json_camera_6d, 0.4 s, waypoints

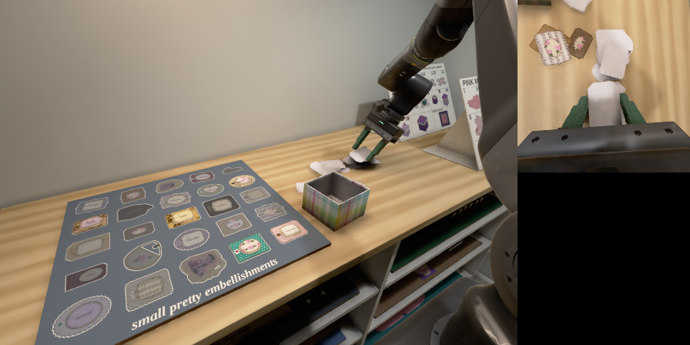R 343 -69 817, -44 76 48, -46 -65 61, 53. Base. Camera 403, -1 -87 -49
{"arm": {"position": [0.343, -0.069, 0.817], "rotation": [-0.774, -0.051, -0.632, -0.456, -0.647, 0.611], "gripper": 0.053}, "base": [0.000, 0.000, 0.000]}

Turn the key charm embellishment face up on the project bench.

{"arm": {"position": [0.304, -0.110, 0.790], "rotation": [-0.836, 0.160, -0.525, -0.505, -0.602, 0.619], "gripper": 0.051}, "base": [0.000, 0.000, 0.000]}
